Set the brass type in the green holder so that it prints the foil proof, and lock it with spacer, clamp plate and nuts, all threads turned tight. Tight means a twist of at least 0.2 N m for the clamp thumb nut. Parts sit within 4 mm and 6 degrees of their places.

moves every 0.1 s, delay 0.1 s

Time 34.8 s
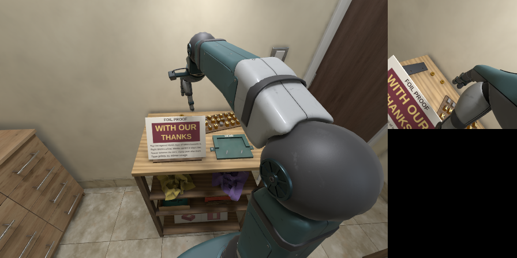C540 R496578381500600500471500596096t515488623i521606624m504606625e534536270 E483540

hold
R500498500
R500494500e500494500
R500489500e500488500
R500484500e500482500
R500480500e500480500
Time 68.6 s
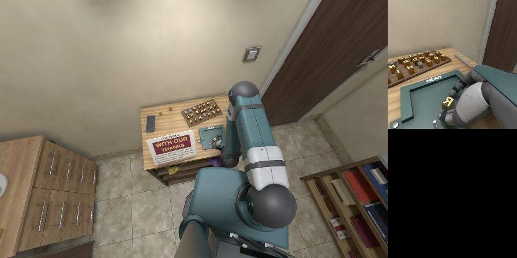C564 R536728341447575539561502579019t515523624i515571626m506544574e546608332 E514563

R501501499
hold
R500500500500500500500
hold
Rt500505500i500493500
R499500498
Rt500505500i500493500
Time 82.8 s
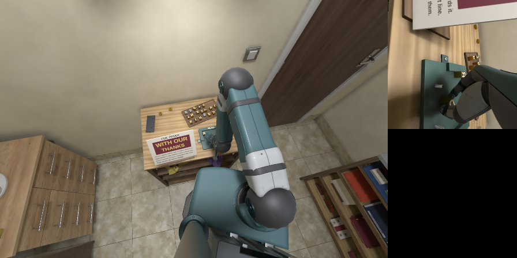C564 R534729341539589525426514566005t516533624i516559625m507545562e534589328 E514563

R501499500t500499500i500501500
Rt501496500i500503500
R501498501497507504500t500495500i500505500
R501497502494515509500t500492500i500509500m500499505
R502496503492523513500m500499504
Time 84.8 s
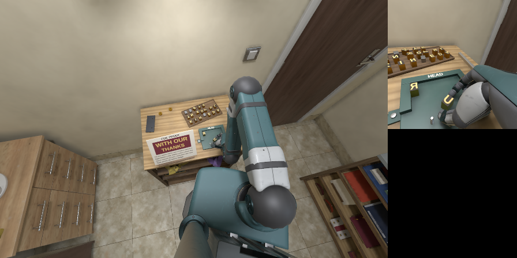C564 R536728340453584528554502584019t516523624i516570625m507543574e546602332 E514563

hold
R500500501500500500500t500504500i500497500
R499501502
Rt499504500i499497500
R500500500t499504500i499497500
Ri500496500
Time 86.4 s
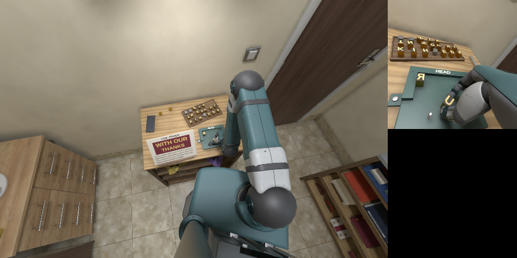C564 R536728341470595508530501595008t516530624i516564625m507543570e544594331 E514563

R496500502497479485500
R496500501499479486500i501492498m500500497
R496501500500479486500
R497501500501480487500m500500497
R497501501502481488500
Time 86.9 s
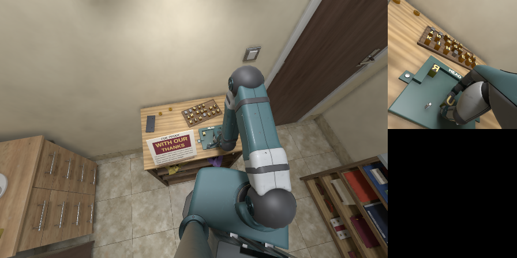C564 R535728341496600498493501600008t516531624i516564625m507543566e541589329 E514563

R498501501502484490500
R499501500502488492500m500501499
R499501500501494496500
hold
R500501500500500500500
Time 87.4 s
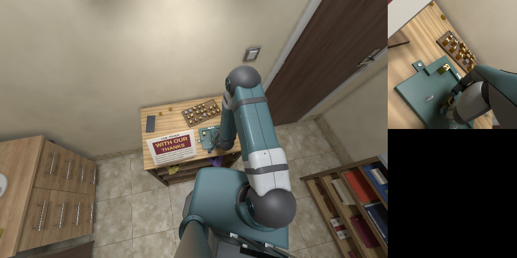C564 R535729342512599502468502595008t515531624i516563625m507544564e539588329 E514563

hold
R500500500
R500499500500502501500
R498498501499503502500
R490498507499502503500
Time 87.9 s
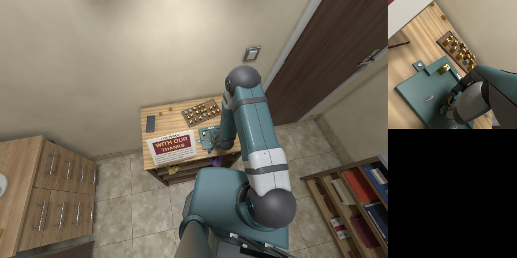C564 R535728342512599502469502595008t515531624i516563625m507544563e539588329 E514563

R481499513499501504500
R480499517499501504500
R484499519
R489500517
R491500515500500501500
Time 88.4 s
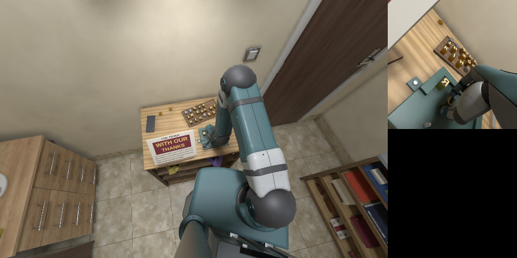C564 R528728347507600500471502596008t515531624i516564625m507544563e535586327 E514563

R491500509500500501500
R490500503500500502500
R492500500
R495500499
hold
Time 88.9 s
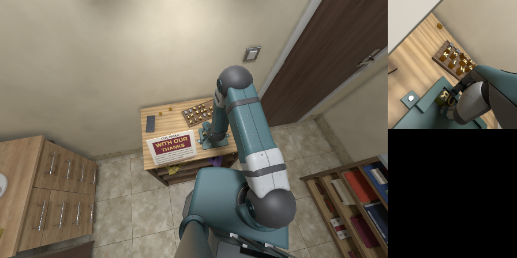C564 R522728353504600500471502596008t515531624i516563625m507544563e532587327 E514563

hold
R499501500t502506499i500494499m500501499
Rt501502500i500498500m500500499
Rt500499500i500501500m500499500
Rt500497500i501503500m500499501
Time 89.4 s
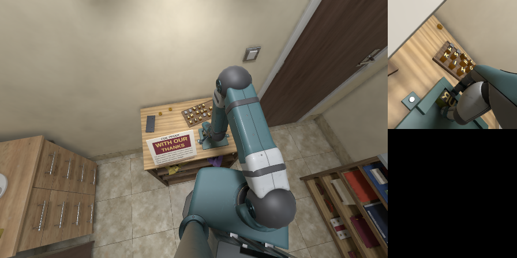C564 R522728353504600500471501596009t514530624i515564626m507545563e532587327 E514563

R500495499t500496500i500504500m500500501
R501490498
R501484499m500500503
R500481504499501500500t501498500i500501500m500500506
R498483517498503502500i500501500
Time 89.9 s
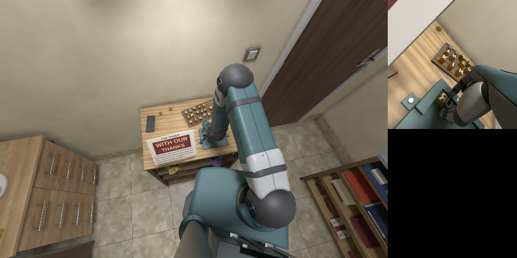C564 R522724352504600500470501596015t513526624i515568626m507544564e532583326 E514563

R496488531498506503500m499500506
R495494543497508504500t501499500m499500505
R494498549497509505500m500499504
R494502550498509505500m500500502
R495505548498509505500m500500501
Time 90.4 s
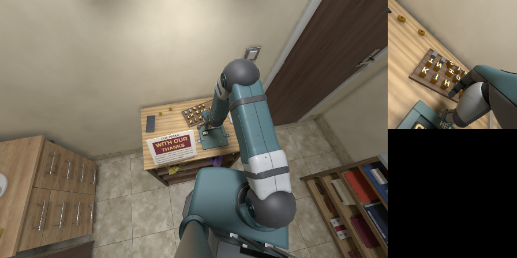C564 R519719369498600495481504598017t515525624i515569626m506543573e534580325 E514563

R496506542498508504500
R496506534499506503500m500500501
R497506525500504502500
R499504518500503502500
R500502510
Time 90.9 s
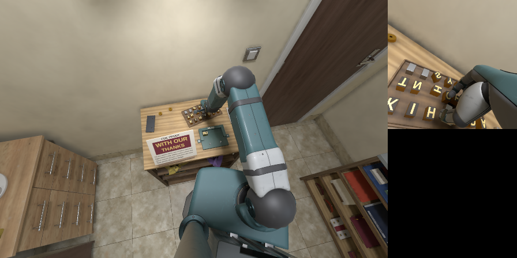C564 R516722389491599492493507600017t515525624i515569626m506543574e535589328 E514563

hold
hold
hold
R501501503500502501500
R501504506500504502500
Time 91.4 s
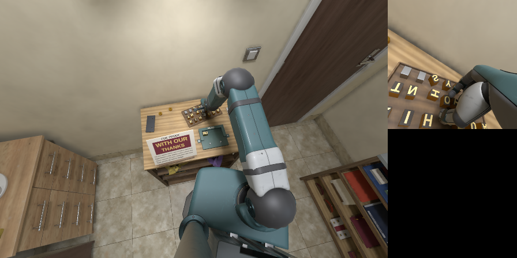C564 R516723392490599493495507600017t515524624i515569626m506543574e535590329 E514563

R501507507500504503500
R501509507500504502500
R500510505
R500510502500501501500
R500509500
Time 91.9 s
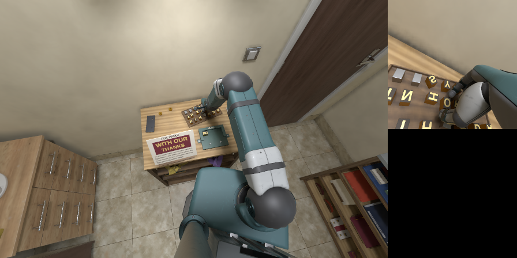C564 R516727395486599493501507600017t515524624i515569626m506543574e535595330 E514563

R501507499
hold
R500501500
hold
hold
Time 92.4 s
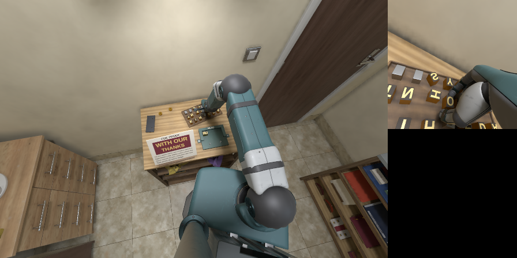C564 R516730395485599493501507600017t515524624i515569626m506543574e535598330 E514563

Rt500505500i500494500
hold
Ri500494500
Rt500499500i500498499
Rt501503499i501494498m500500499
Rt501508498i501491497m500500497
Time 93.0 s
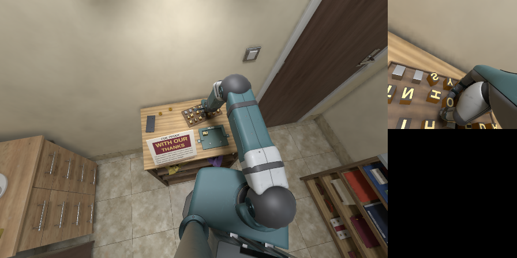C564 R516730395485599493501507600012t515527624i515565626m506543574e535598330 E514563

Rt501510498i501491498
R500495500m500500497
R501488499m500500497
R503480494i501492498m500500497
R505476485m500500497
